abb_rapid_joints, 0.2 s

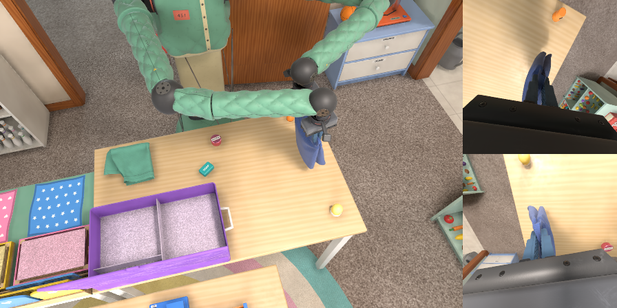R joints 85 -7 -82 67 -96 91 66, 785 356 1068, -2 10 -100, 14 -99 -10, 8. L joints 95 64 -95 122 88 -93 65, 648 342 1068, -1 10 -100, -14 99 10, 9. Torso joints 728. Base. Camera 1376 -22 2048, -52 6 -85, 19 98 -5
T_ROB_R: MoveAbsJ [84.8,-7.4,-81.5,67.0,-96.2,90.9,65.6], vmax, fine, tool0;
T_ROB_R: g_MoveTo 7.5;
T_ROB_L: MoveAbsJ [94.8,64.5,-94.9,121.7,88.3,-93.4,65.3], vmax, fine, tool0;
T_ROB_L: g_MoveTo 8.6;
Set_torso [727.9];
Set_base [0.0,0.0,0.0];

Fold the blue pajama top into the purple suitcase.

T_ROB_R: MoveAbsJ [84.8,-7.4,-81.5,66.9,-96.3,90.8,65.5], vmax, fine, tool0;
T_ROB_R: g_MoveTo 5.6;
T_ROB_L: MoveAbsJ [94.8,64.5,-94.9,121.7,88.4,-93.3,65.2], vmax, fine, tool0;
T_ROB_L: g_MoveTo 4.0;
